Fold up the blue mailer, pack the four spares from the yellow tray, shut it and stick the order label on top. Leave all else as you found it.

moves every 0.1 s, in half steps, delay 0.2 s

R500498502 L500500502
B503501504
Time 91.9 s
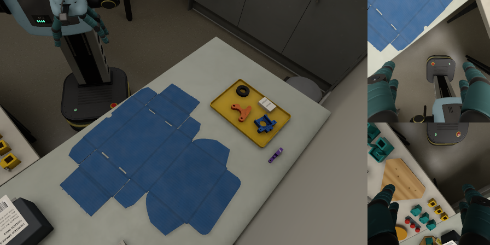C559 R335624382500600500598500518112t519434631i519566631m481566631r481434631e281588433 L431613389500600500402500482112t519566631i519434631m481434631r481566631e451583459

B510502514
R502500500 L502500500 B521504527
B531507540
B539510551
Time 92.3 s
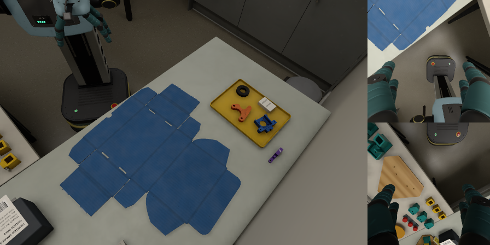C559 R339623379500600500598500520112t519434631i519566631m481566631r481434631e283588430 L435613389500600500402500480112t519566631i519434631m481434631r481566631e453583459

B545511560
B550513567
B554514571
B555514573
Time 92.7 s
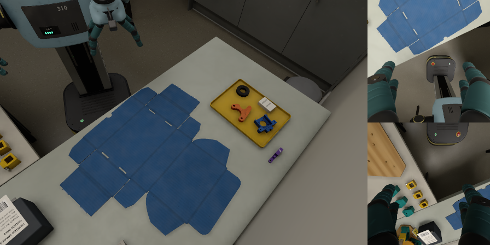C559 R367624359500600500593500536112t519434631i519566631m481566631r481434631e301588404 L460613385500600500407500464112t519566631i519434631m481434631r481566631e464583457

B553514571
B550513567
B545512561
B539510552
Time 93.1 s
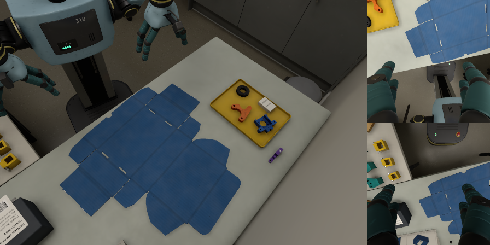C559 R408624340500600500583500556112t519434631i519566631m481566631r481434631e334588370 L493613386500600501417500444112t519566631i519434631m481434631r481566631e482583458

B531507541
B521505529
B511503515
hold
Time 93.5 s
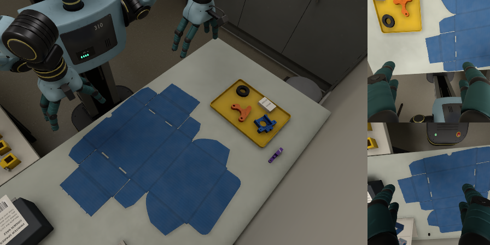C559 R438624334500600500574500567112t519434631i519566631m481566631r481434631e363587351 L516613392499600500426500433112t519566631i519434631m481434631r481566631e494583462

hold
hold
hold
hold
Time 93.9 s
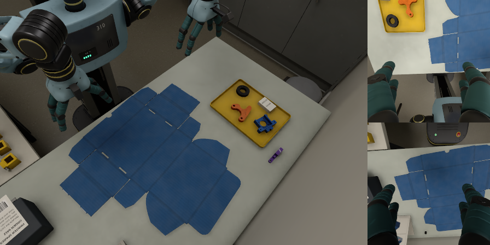C559 R440623335500600500573500568112t519434631i519566631m481566631r481434631e368587348 L517613393500600500427500432112t519566631i519434631m481434631r481566631e496583463

hold
hold
hold
hold
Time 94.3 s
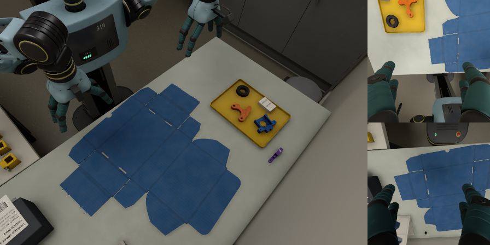C559 R441624334500600500573500568112t519434631i519566631m481566631r481434631e368588348 L517613393500600500427500432112t519566631i519434631m481434631r481566631e496583462

hold
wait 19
R502500500498494500500
R509502497498482500500
R515504494496468499500
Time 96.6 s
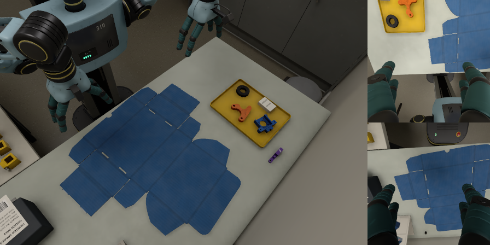C559 R441624334500600500573500569112t519434631i519566631m481566631r481434631e368588348 L517613393500600500427500432112t519566631i519434631m481434631r481566631e496583462

R524506490494452499500
R530508487492436501500
R539510484490420500500
R546514481490406500500
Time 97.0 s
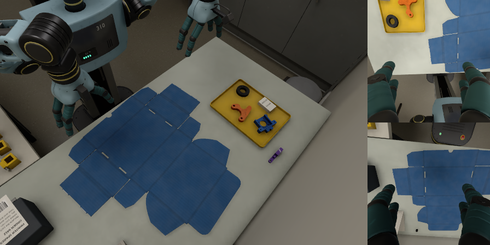C559 R444624333500600498559501581112t519434631i519566631m481566631r481434631e370588347 L517613393500600500427500432112t519566631i519434631m481434631r481566631e496583462

R552518478489394502500
R558522477487382504500
R563524476487374504500
R567528476487366506500
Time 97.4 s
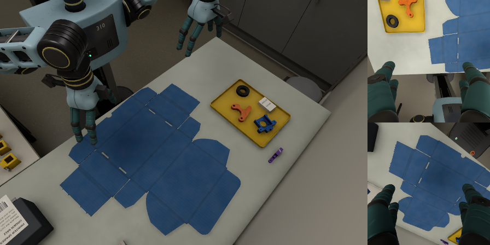C559 R451627329502600493510507599112t519434631i519566631m481566631r481434631e376591345 L517613393500600500427500432112t519566631i519434631m481434631r481566631e496583462

R569532477487362506500e558544477
R568536479487358508500e558550477
R568540479487358508500e556552477
R566544478487360508500e554554480
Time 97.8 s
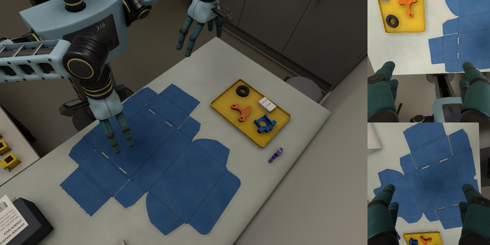C559 R462631325505599489440512579112t519434631i519566631m481566631r481434631e385596342 L517613393500600500427500432112t519566631i519434631m481434631r481566631e496583462

R562546480487364508500e552554482
R556550481487370508500e547556485
R552550482487376508500e545556487
R545550483487386508500e540554490
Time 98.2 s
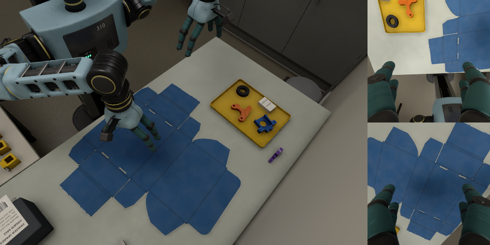C559 R472637322508599488403511524112t519434631i519566631m481566631r481434631e394604338 L517613393500600500427500432112t519566631i519434631m481434631r481566631e496583462

R539548484489396506500e536550492
R532546487491408507500e531546495
R526540490491422505500e527540494
R522534491493436505500e522532500
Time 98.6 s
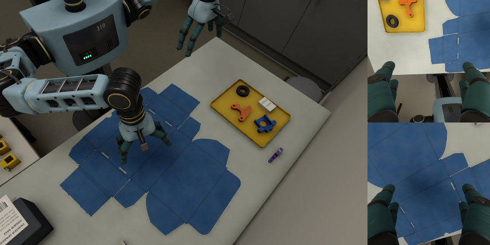C559 R480646318512599488412505453112t519434631i519566631m481566631r481434631e400612337 L517613393500600500427500432112t519566631i519434631m481434631r481566631e496583462

R515528494493450503500e516526499
R509520495496466501500e512520498
R504512499498480502500
hold
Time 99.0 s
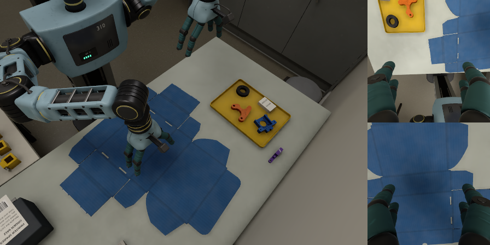C559 R484652317513598489433501425112t519434631i519566631m481566631r481434631e404618336 L517613393500600500427500432112t519566631i519434631m481434631r481566631e496583462

hold
hold
hold
hold
hold
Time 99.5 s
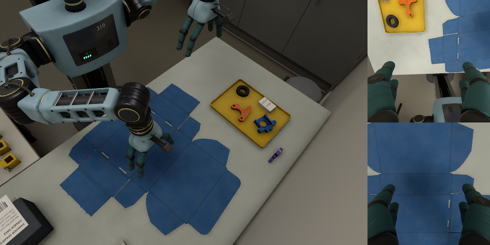C559 R485653317513599489438500422112t519434631i519566631m481566631r481434631e405619336 L517613393500600500427500432112t519566631i519434631m481434631r481566631e496583462

R498498502
R496498501
hold
hold
R498498502
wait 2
L498500502
L494504497502496498500
L485514492505488497500e502504486
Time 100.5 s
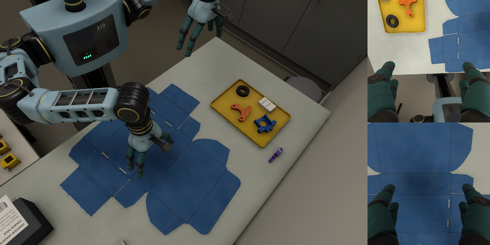C559 R484653317513599489438500422112t519434631i519566631m481566631r481434631e404619336 L517613393500600500427500432112t519566631i519434631m481434631r481566631e496583462

L477526482509480495500e504508476
L464540474511470492500e503512468
L452552468514462488500e502514460
L441562462515452482500e504518452
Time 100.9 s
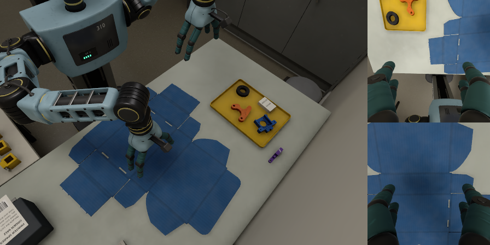C559 R484653317513599489438500422112t519434631i519566631m481566631r481434631e404619336 L515616391501600503432503427112t519566631i519434631m481434631r481566631e496583461

L430572458514446478500e503522444
L418582456510440473500e504528438
L406586457505436470500e503534434
L395590459499434467500e501538431
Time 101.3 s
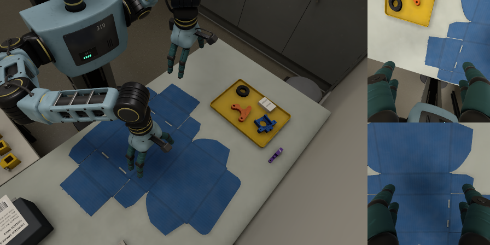C559 R484653317513599489438500422112t519434631i519566631m481566631r481434631e404619336 L506626385509599513455516412112t519566631i519434631m481434631r481566631e497586454

L386588464491432466500e499542429
L377586468481432467500e499546431
L371580473472432471500e499552433
L368572479465432476500e496554435
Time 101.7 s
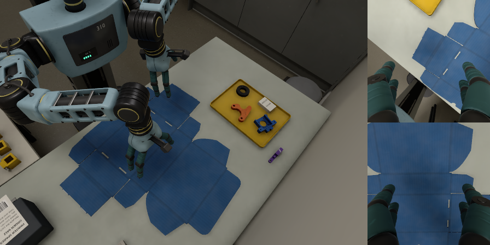C559 R484653317513599489438500422112t519434631i519566631m481566631r481434631e404619336 L490640378522596519492521402112t519566631i519434631m481434631r481566631e497591444

L366562487458434483500e494556436
L367552493455434491500e493556442
L370540500454438499500e492554448
L378530503454440507500e491552454
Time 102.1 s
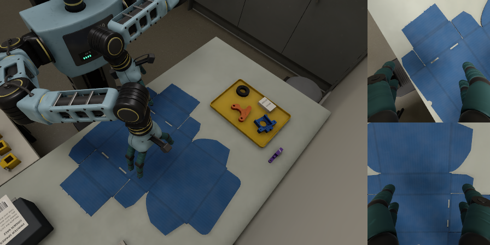C559 R484653316513599489438500422112t519434631i519566631m481566631r481434631e404619336 L472651375529595512526504404112t519566631i519434631m481434631r481566631e496599433

L390520507458446511500e492548460
L401512509463450516500e493544467
L417504511467458517500e494538473
L434500510473464518500e495532479
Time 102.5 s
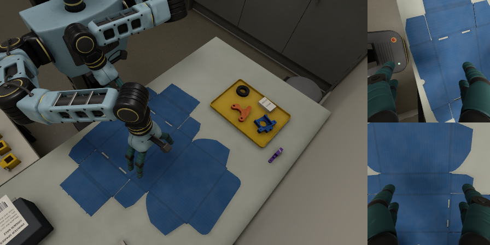C559 R484653316513599489438500422112t519434631i519566631m481566631r481434631e404619336 L450657374527596496559480422112t519566631i519434631m481434631r481566631e494607425

L450498508479474515500e496524485
L468498507488482510500e500520490
L483498505e499510494
hold
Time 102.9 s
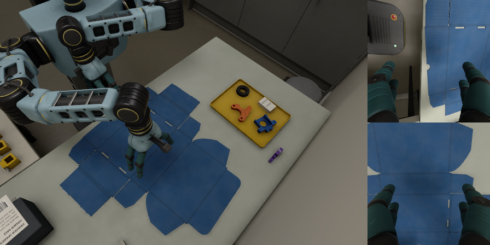C559 R484653316513599489438500422112t519434631i519566631m481566631r481434631e404619336 L440657375521597487573475436112t519566631i519434631m481434631r481566631e493612422

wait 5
L499498504
hold
hold
hold
R500524502 L497520504494500497500t500494500i500506500m500506500r500494500e499492504
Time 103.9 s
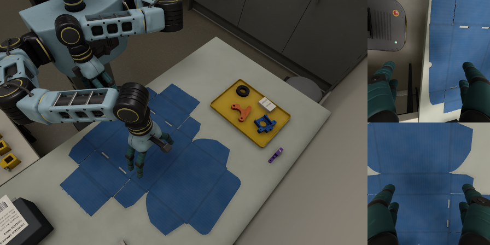C559 R484653316513599489438500422112t519434631i519566631m481566631r481434631e404619336 L438657375519597485576476440112t519566631i519434631m481434631r481566631e493613421

R500550502 L497540506491500491500t500488500i500512500m500512500r500488500e495482507
R500570502500498500500 L495556505488500488500t500488500i500512500m500512500r500488500e489484502
R500576502 L495562505488500486500t500489500i500511500m500511500r500489500
R500578500 L495564505488500486500t500489500i500511500m500511500r500489500
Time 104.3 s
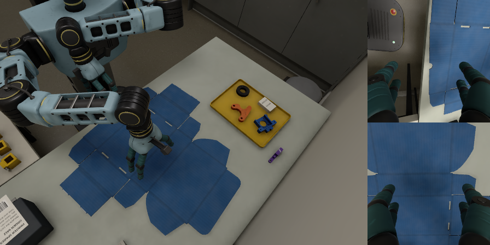C559 R484656316513599489438500422112t519434631i519566631m481566631r481434631e404621335 L438659375521596483576473441105t519560631i519439631m481439631r481561631e492612421

R500576500 L495564505488500486500t500489495i500511497m500511497r500489497
R500566502500500498500 L495564505486500484500t500489490i500511493m500511493r500489493
R500552502 L495560505486500486500t500484483i500513486m500513486r500487486
R500540502 L495542505t500485484i500516483m500516483r500484483
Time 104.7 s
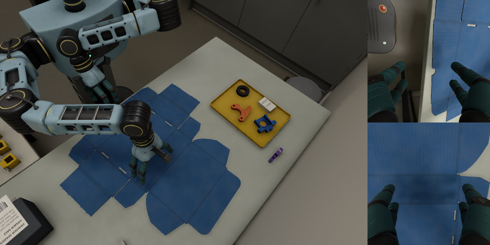C559 R485670316513599489439500421112t519434631i519566631m481566631r481434631e402626333 L437671376530592476573462443073t519544629i519454630m481454630r481546630e490611420

R500532502 L497524504495500495500t500489488i500513485m500513485r500487485
R500528502 Lt500493493i500510489m500510489r500490489
R499524504 Lt500498498i500504496m500504496r500496496
R499516504 Lt500498498i500503497m500503497r500497497
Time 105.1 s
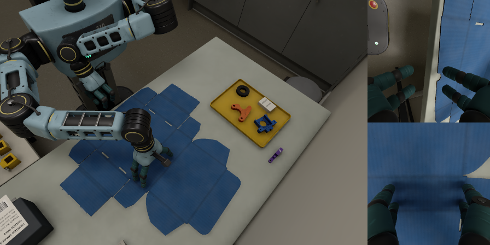C559 R485677316514598490438501421112t519434631i519566631m481566631r481434631e401630332 L436677376535589472571455445040t519527611i519471614m481471614r481529614e487612418

Lt500499499i500502499m500502499r500498499
Lt500496498i500506498m500506498r500494498
Lt500498499i500502499m500502499r500498499
Lt500500501i500500499m500500499r500500499
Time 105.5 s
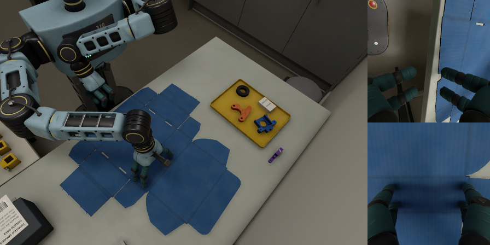C559 R485678316514598489439501421112t519434631i519566631m481567631r481434631e401631332 L436678376535589472571455445034t519524609i519475610m481475610r481525610e486612418

Rm500498501 Lt500502501
R497510504 L502500502i500499500m500499500r500501500
R490510515 L503514507
R481508529 L506532511
R475508541m500497501 L510544514
R472508548m500496502 L510546516
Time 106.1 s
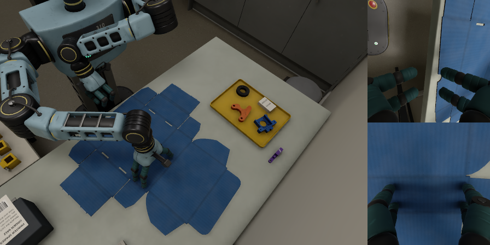C559 R484678317514598490439501421112t519434631i519566631m481568630r481434631e401631332 L437678376535589472571455445032t519524609i519476609m481476609r481524609e487612418

R470508550m500495502 L508534511
R470506548m500494503
R478506535m500492503
R486506522r500502501 L499502504
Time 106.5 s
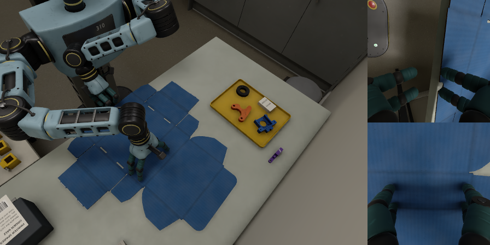C559 R481679323515598489438501421112t519434631i519566631m481570630r481433630e396631330 L438685378535589472571455445033t519525609i519476609m481476609r481524609e488614417

Rm500491503
Rr500503502 L500500502
Rm500490504r500504502
hold
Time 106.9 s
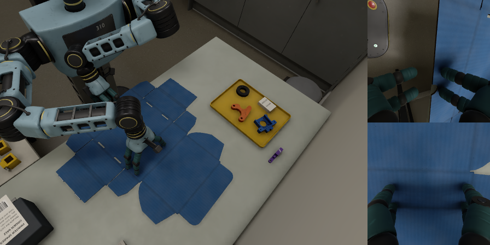C559 R478679327514598489439500421112t519434631i519566631m481569630r481432630e394630329 L438686378535589472571455445033t519525609i519476609m481476609r481524609e488615417

R499508506m500490504r500505502 L502500502500502500500
R492508513m500489504 L505500505500504500500
R483508520r500506502 L509500508500508500500
R483508518m500488504 L509498508
R488508512500500500500r500506502
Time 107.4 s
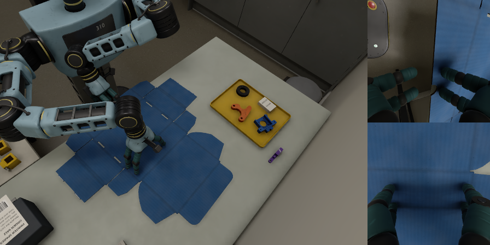C559 R478679327514598489439500421112t519434631i519566631m481568630r481432631e394630329 L438686378535589472570455445033t519525609i519476609m481476609r481524609e488615417

Rm500488504
Rr500507502
Rm500488504
hold
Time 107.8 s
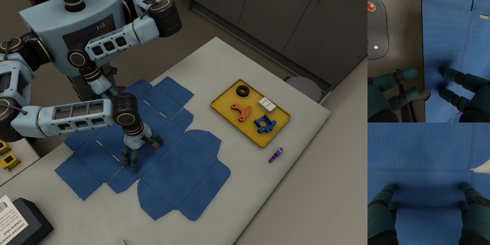C559 R476679329514598489439500421112t519434631i519566631m481567631r481432630e392630328 L440686379534589471569455443033t519525609i519476609m481476609r481524609e490614418

R497506504m500487504r500508503
R497486504
R500466502
R508466489500502498500r500507503
R517480480500504500500m500500501r500499500 L500500502
R515506482500504500500m500508498r500496499 L498500500
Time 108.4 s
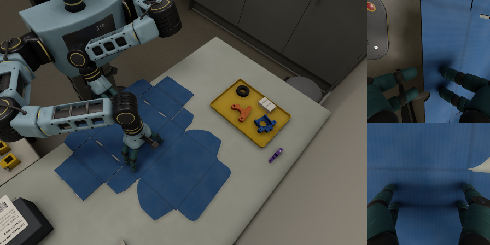C559 R475677329514598489439500421112t519434631i519566631m481559633r481437632e392630328 L440686379534589471569455443033t519525609i519476609m481476609r481524609e490614418

R510526487m500510497r500495498 L500502498500498500500
R505536497 L512502488
R502536500 L526498478
R500526502m500502499 L528484478
